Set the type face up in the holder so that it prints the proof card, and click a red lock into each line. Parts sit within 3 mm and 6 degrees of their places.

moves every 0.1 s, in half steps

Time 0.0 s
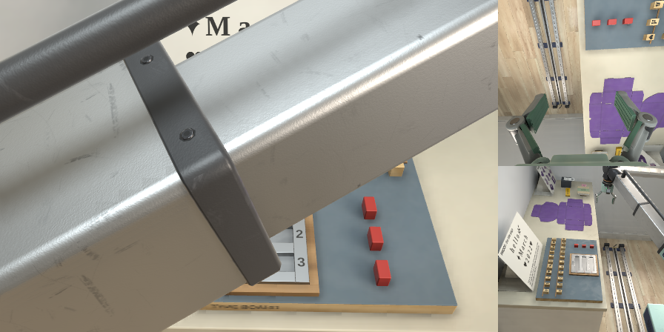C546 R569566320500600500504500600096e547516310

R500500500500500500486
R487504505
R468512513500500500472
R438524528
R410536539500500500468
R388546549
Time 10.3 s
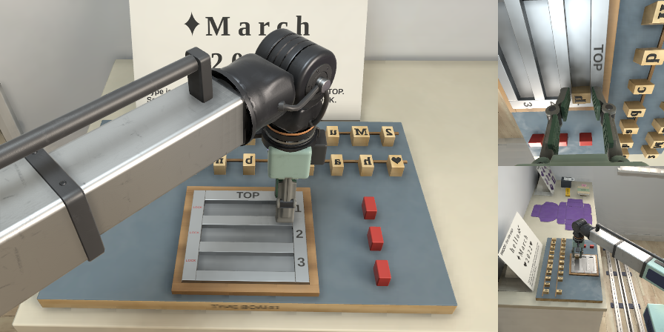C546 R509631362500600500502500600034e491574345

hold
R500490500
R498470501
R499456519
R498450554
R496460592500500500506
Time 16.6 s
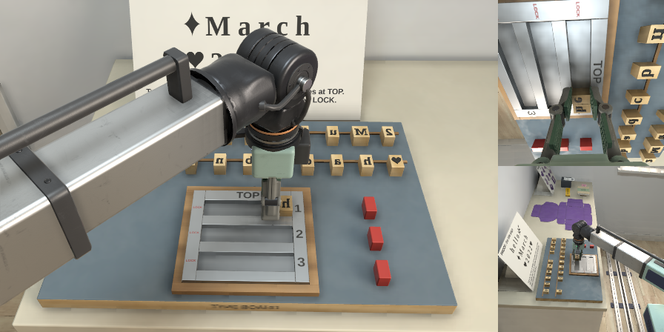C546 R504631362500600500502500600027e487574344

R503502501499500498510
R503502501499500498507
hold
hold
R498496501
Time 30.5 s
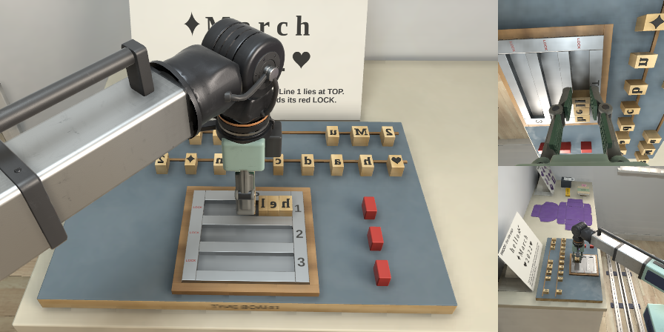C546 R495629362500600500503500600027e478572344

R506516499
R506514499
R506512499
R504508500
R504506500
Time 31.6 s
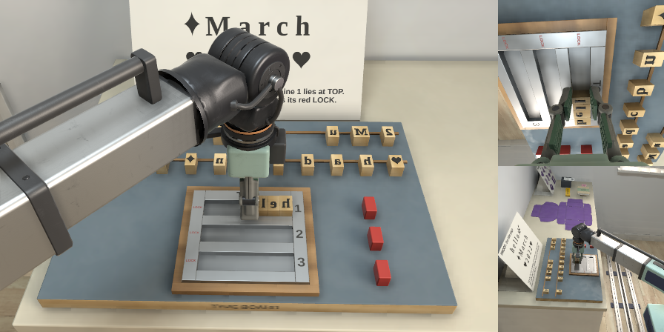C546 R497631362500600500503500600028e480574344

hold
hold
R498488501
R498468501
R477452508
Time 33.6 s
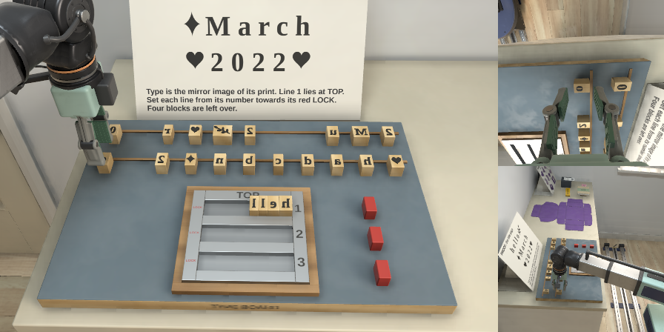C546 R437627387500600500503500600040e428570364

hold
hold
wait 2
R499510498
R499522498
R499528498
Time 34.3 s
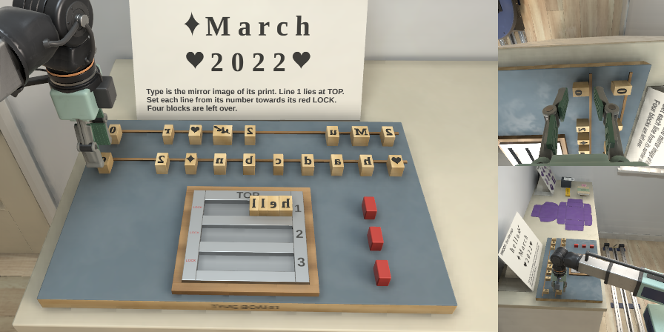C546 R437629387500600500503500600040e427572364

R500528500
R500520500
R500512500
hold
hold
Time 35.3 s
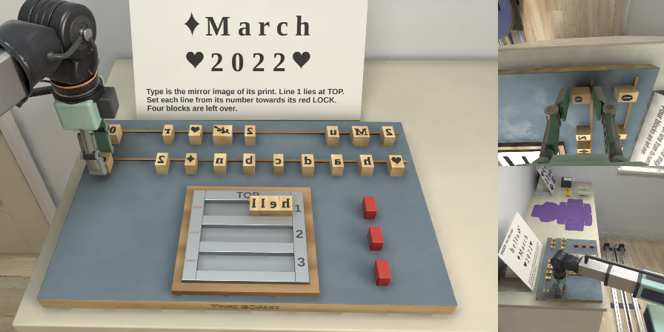C546 R437633387500600500503500600036e427575364

hold
hold
hold
R500496500
R500478500
R503456498
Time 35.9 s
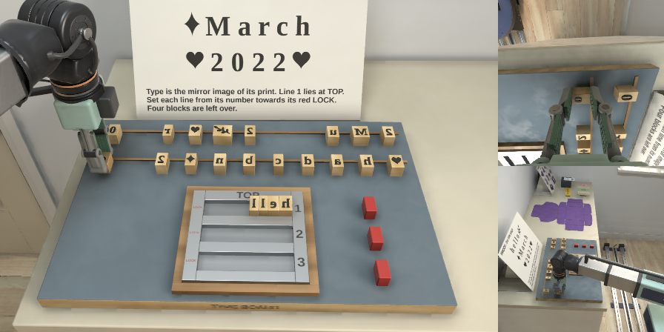C546 R437632387500600500503500600027e427575364

R527436487
R556430473
R589446459
R613468448
R628486442
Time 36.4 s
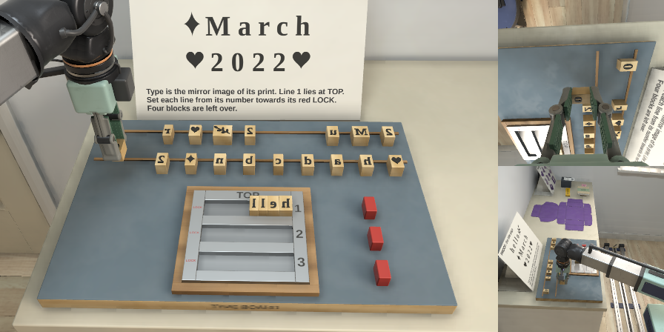C546 R448621382500600500503500600027e436566360

R633496439
R635498438
R634500436
R636500435
R632502437
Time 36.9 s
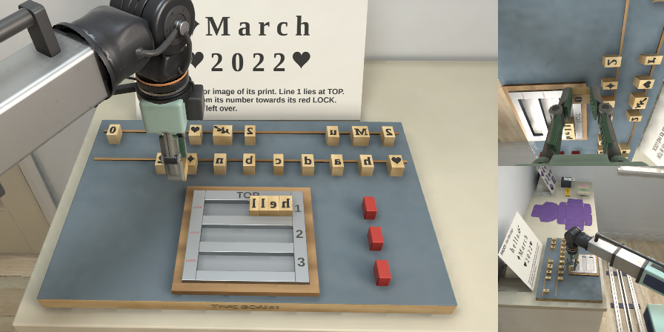C546 R473621371499600500503500600027e459565350

R620514444
R603528454
R570540470
R541542484
R518532492
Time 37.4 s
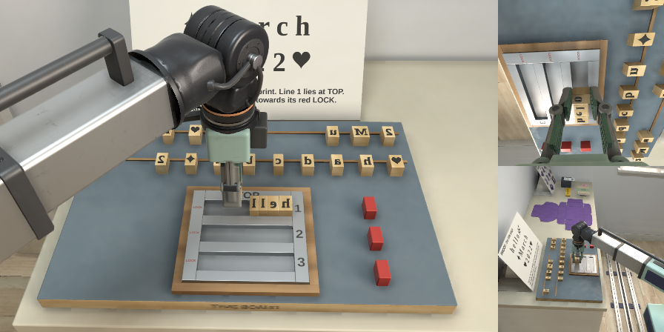C546 R491626363500600500503500600027e475569344

hold
hold
hold
hold
R500502500
R501506502
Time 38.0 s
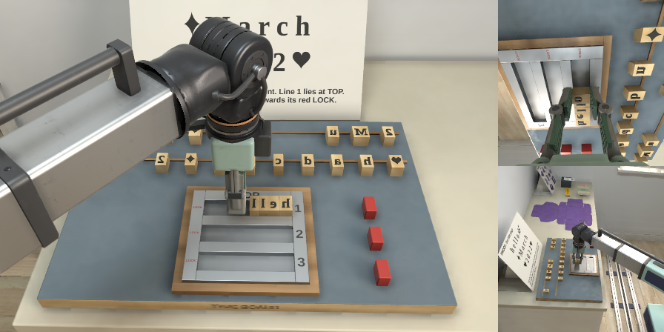C546 R492628362500600500503500600027e475571344

R503510501
R503512501
R504514500
R504514500
R504512500
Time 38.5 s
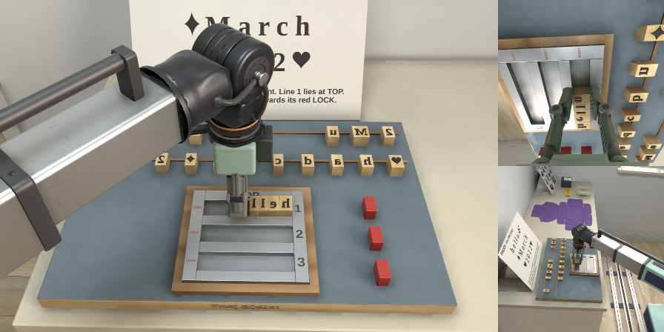C546 R493630362500600500503500600027e476573344

R507510501
hold
hold
hold
hold
R502502499500500500510
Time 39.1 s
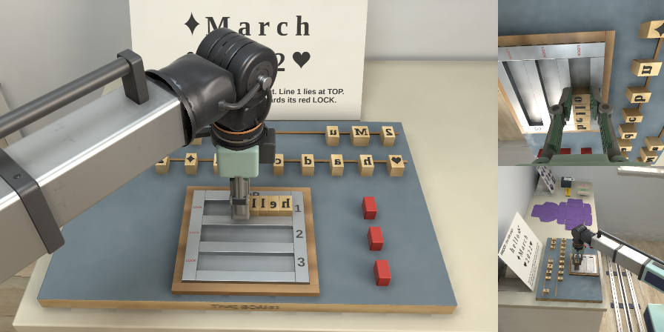C546 R493631362500600500503500600027e477574344

R502502499500500500507
hold
hold
R500488500
R501468502
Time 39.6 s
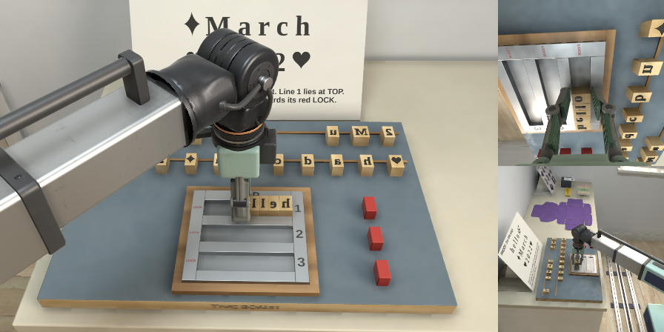C546 R494631362500600500503500600034e477574344

R497452523
R489450559
R482462595500500500506
R477478623
R475488635
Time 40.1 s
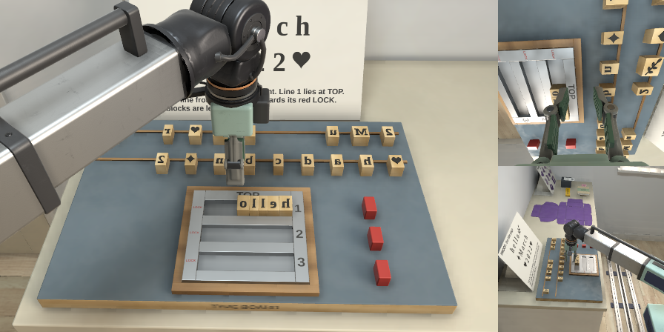C546 R491623376500600500503500600040e476567354

R473496641
R474502638
R475510627
R480520603
R487528571
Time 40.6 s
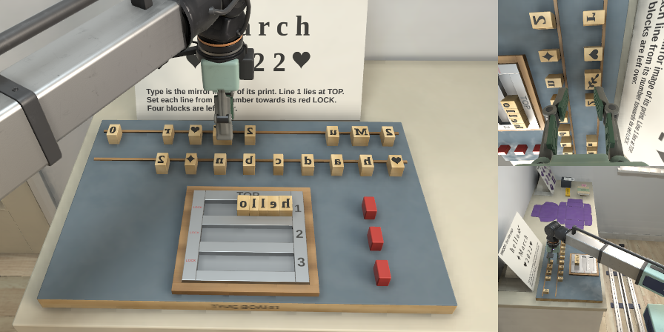C546 R487625400500600499503501600040e473568378

R491526542
hold
hold
R499504503
hold
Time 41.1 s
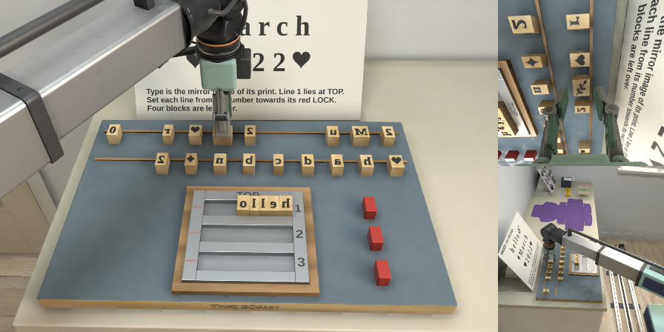C546 R486627403500600500503500600040e472571383

hold
hold
R500510500
R500520500
R500528500
R500528500
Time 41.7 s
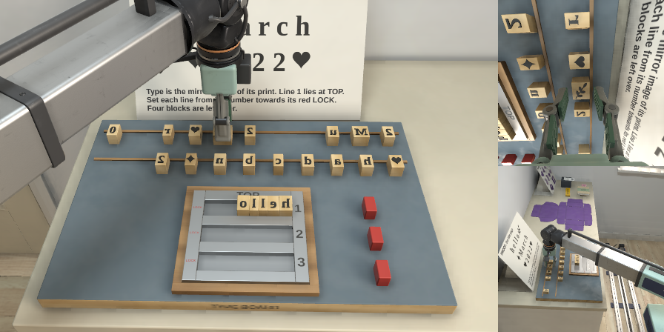C546 R486630404500600500503500600040e472573383

R500520500
R500512500
hold
hold
R500502500500500500496
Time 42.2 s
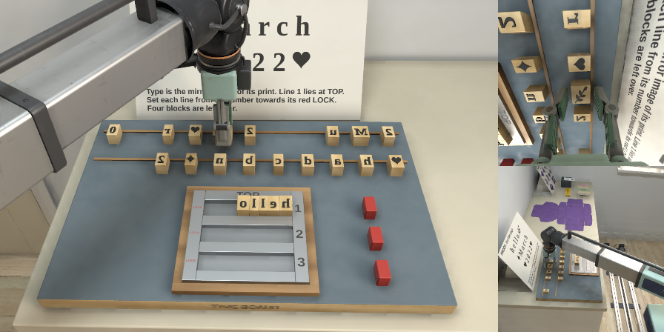C546 R486633404500600500503500600040e472575383

hold
hold
hold
R500500500500500500482
hold
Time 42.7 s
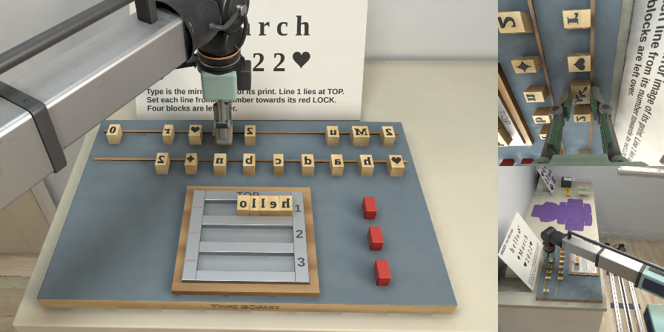C546 R486633404500600500503500600027e472575383

hold
hold
R500486500
R500464500
R501442481
R501430449
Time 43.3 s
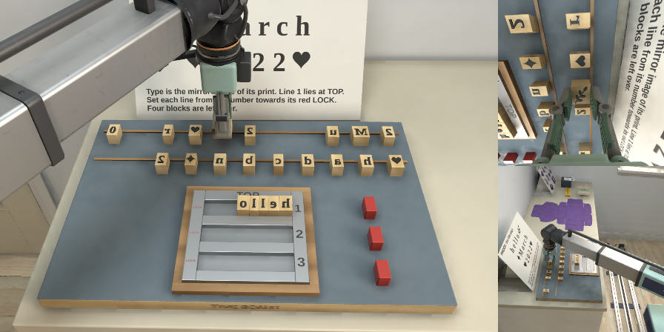C546 R486627403500600500503500600027e472572382

R501438408
R501458375
R502478357
R502494348
R504506351
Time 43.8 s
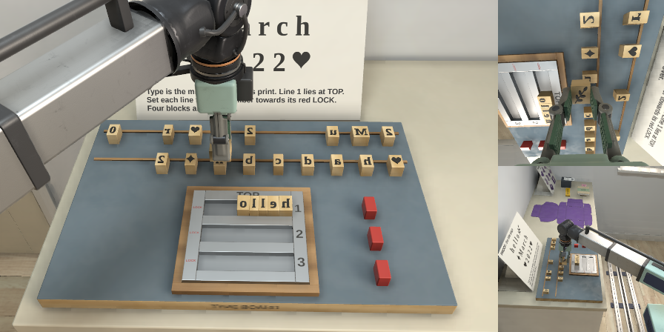C546 R487621379500600500503500600027e471565362

R503518366
R504532397
R505542435
R505540468
hold
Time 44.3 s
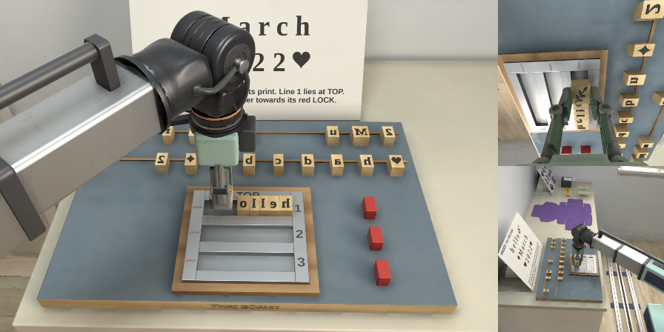C546 R487627363500600500503500600027e471570344

R503514496
hold
hold
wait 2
R500502500
R502506499
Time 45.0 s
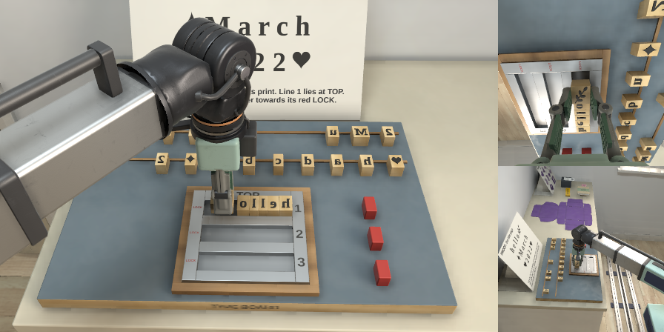C546 R488628362500600500503500600027e471571344

R503510501
R504514500
R504514500
R504514500
R506510499
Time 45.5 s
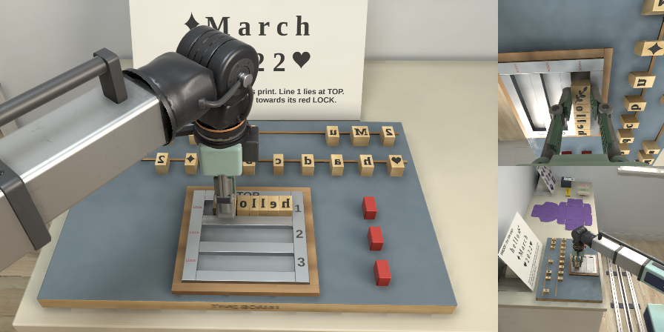C546 R488631362500600500503500600027e472573344

R507506501
hold
R504502500
hold
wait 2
R500500500500500500510
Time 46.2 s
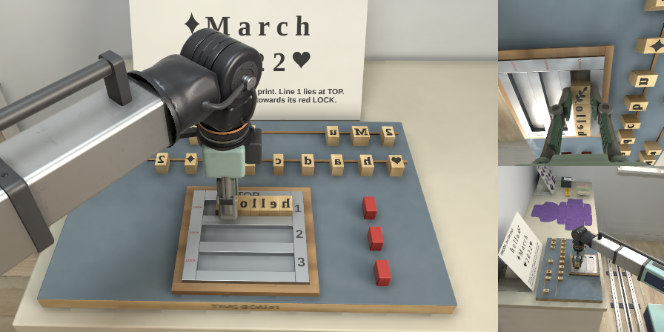C546 R489631362500600500503500600027e473574344

R500500500500500500507
hold
hold
R500498500
R500480500
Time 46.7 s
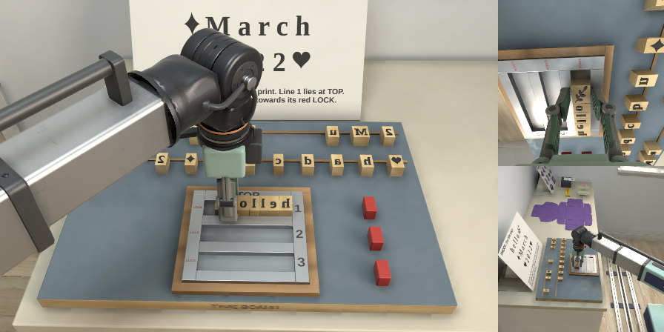C546 R489631362500600500503500600034e473574344

R497462506
R478452531
R456454561500500500506
R437468588
R427482603
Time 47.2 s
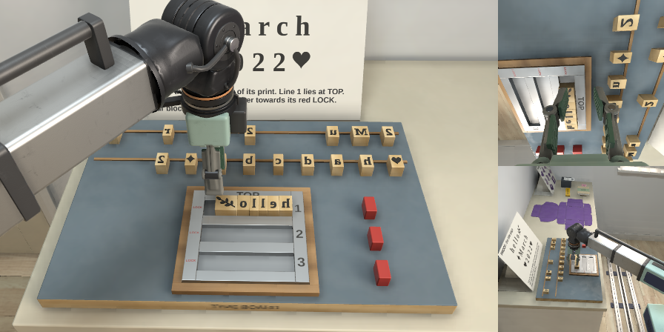C546 R483623371500600500503500600040e469568350

R429500602
R434514592
R451524569
R467528544
R483522523
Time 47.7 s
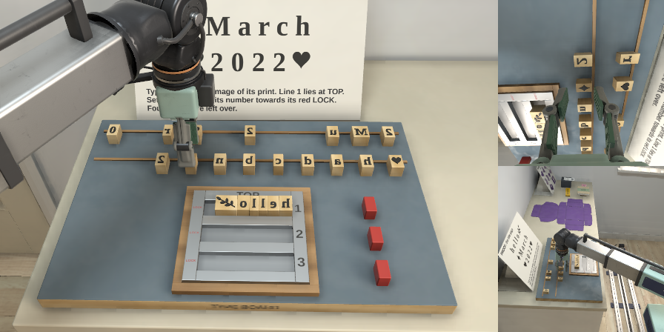C546 R473626385500600500503500600040e459569364

hold
hold
hold
hold
R500512500
R500522500
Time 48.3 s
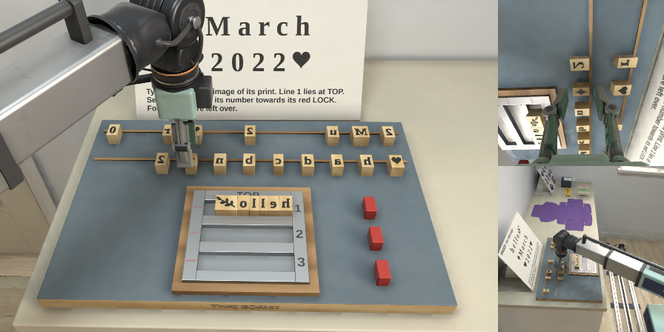C546 R472628386500600500503500600040e459571365

R500528500
R500526500
R500520500
hold
hold
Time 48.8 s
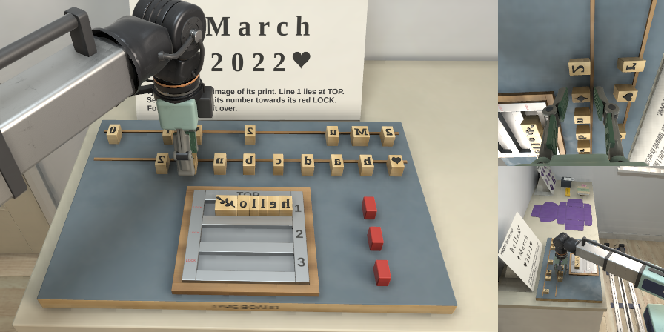C546 R472632386500600500503500600040e459575365

hold
R500502500500500500496
hold
hold
hold
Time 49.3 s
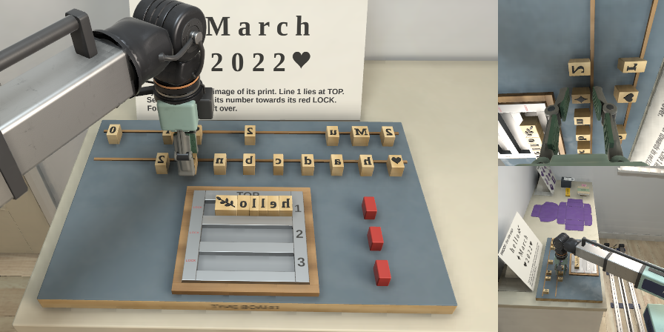C546 R472633386500600500503500600036e459575365

R500500500500500500482
hold
hold
hold
R500488500
R500466500
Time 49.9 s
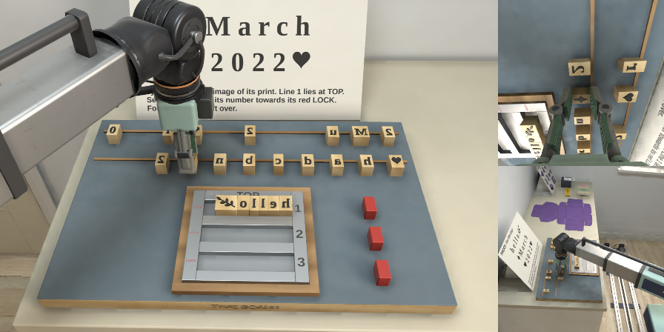C546 R472632386500600500503500600027e459575365

R511444487
R532430466
R557436438
R579458417
R594478402
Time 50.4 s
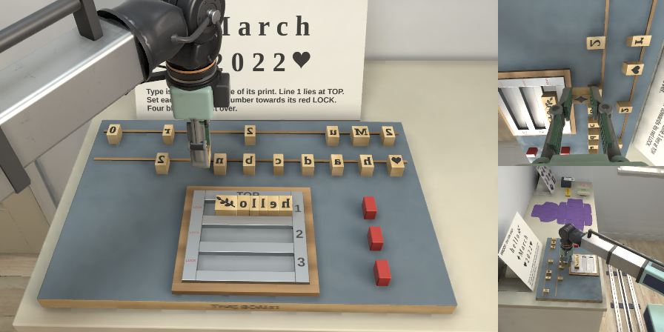C546 R480621378500600500503500600027e464566359

R601492393
R604498391
R603500390
R598508397
R589520409
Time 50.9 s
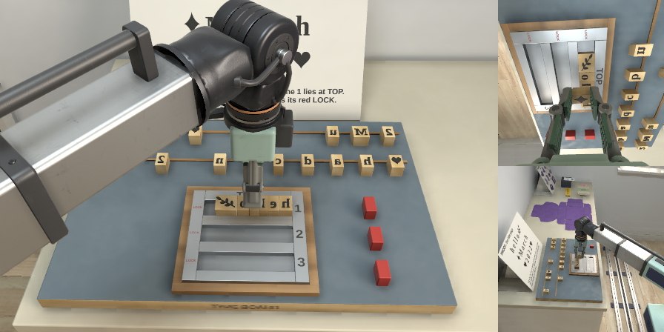C546 R500621357499600500503500600027e481565341

R569534431
R546542458
R523538480
R509526492
hold
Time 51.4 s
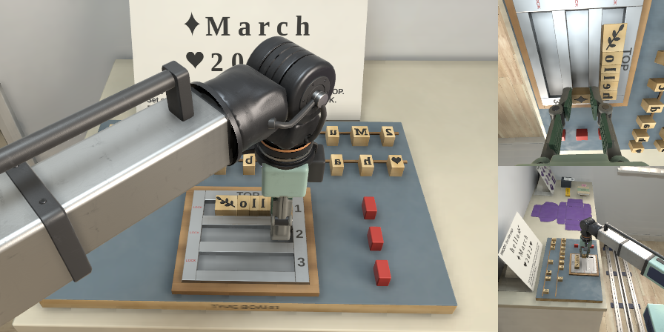C546 R507628351500600500503500600027e489571334

hold
hold
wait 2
R500504500
R503508501
R504512500
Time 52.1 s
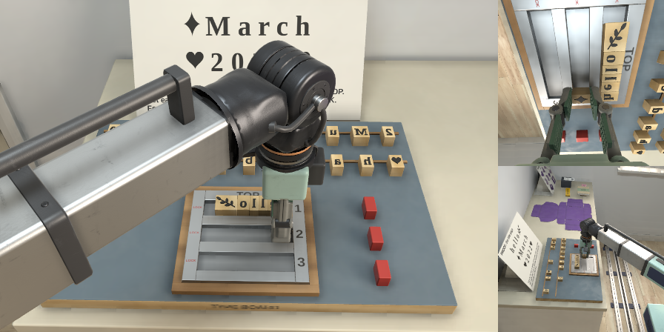C546 R507629351500600500503500600027e489572334

R504514500
R504514500
R504514500
R506510499
R507506501
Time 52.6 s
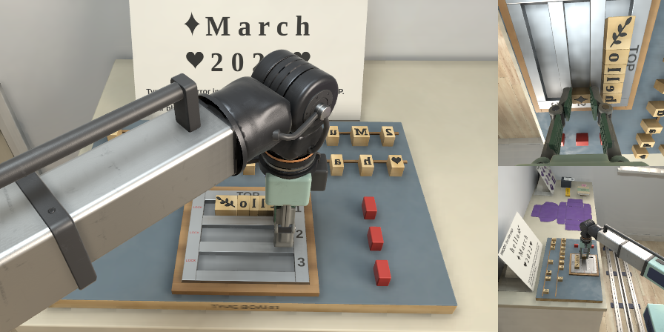C546 R508631350500600500503500600027e490574334

hold
hold
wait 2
R500500500500500500510
R500500500500500500507
hold
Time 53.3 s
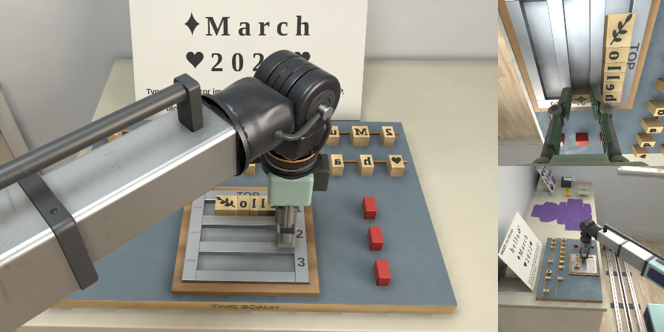C546 R509631351500600500503500600035e490574334

hold
R500490500
R500470500
R512456516
R533450546
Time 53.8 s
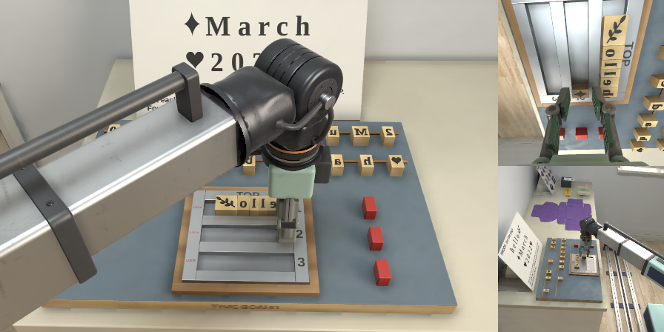C546 R509627351500600500503500600034e490571334

R553462578500500500506
R568476602
R576488611
R579496616
R580500618
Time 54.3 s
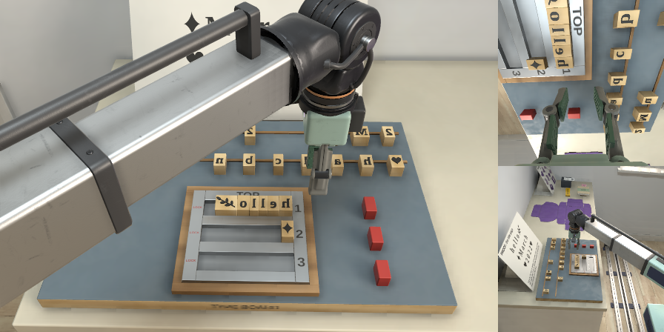C546 R522623370500600500503500600040e503567351

R580500618
R580500618
R582500617
R577504613
R569512603
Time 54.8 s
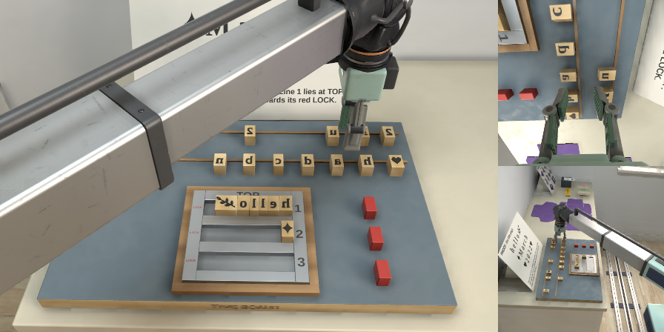C546 R537623393500600500503500600040e518567373

R556520583
R538526556
R523526533
hold
hold
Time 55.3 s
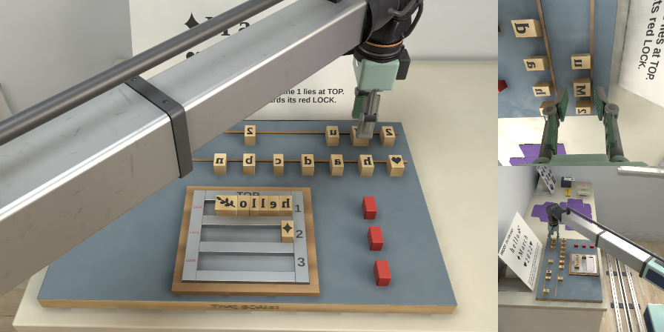C546 R544627402500600500503500600040e526570384

hold
hold
R501512502
R503522501
R503528501
R503526501
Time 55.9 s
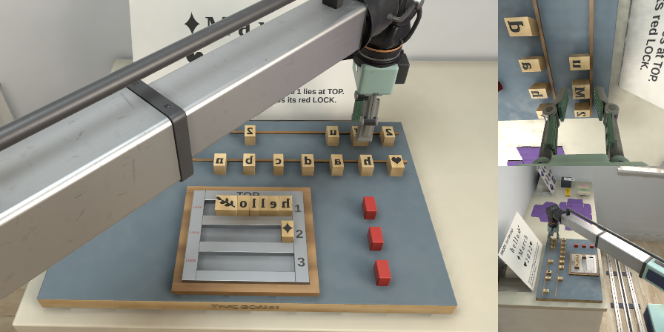C546 R544630402500600500503500600040e526573385

R500520500
R500512500
hold
hold
R500500500500500500496
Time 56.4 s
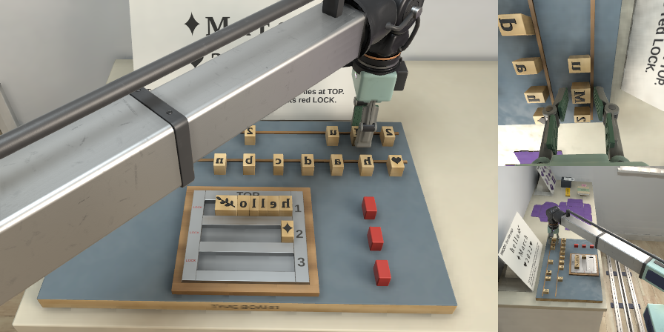C546 R544632402500600500503500600040e526575385

hold
R500500500
hold
R500500500500500500482
hold
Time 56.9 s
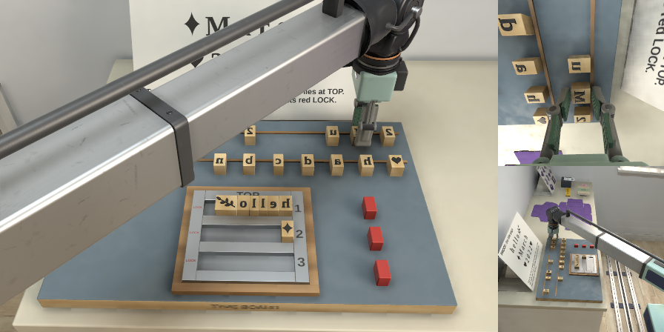C546 R544632402500600500503500600027e526575385

hold
hold
R500488500
R500464500
R488442486
R465430458
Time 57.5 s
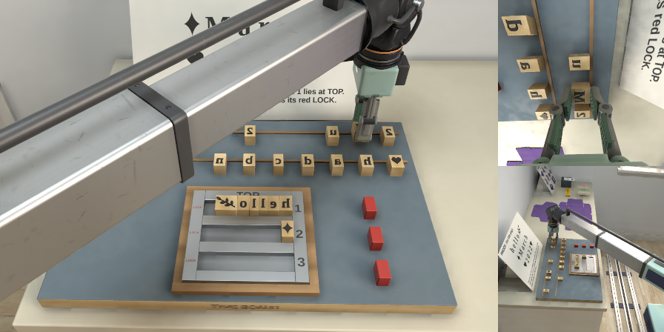C546 R544629402500600500503500600027e526572384

R440438426
R419460401
R407478387
R401494381
R399498378
